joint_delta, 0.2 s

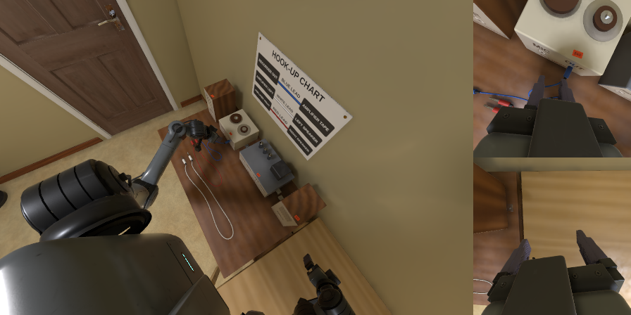R joints -27 -8 7 131 2 -83 -12, 337 -268 141, 34 0 -94, 1 -100 0, 94. L joints -10 17 31 99 -57 -55 41, 429 472 96, 48 5 -88, 10 -100 0, 30. Torso joints 596. Base. Head 49 66. Camera 199 45 866, 27 31 -91, 75 -66 0

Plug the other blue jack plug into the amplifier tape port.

R500501499500500500501500 L486488503510576471515500 B500500500 E499500
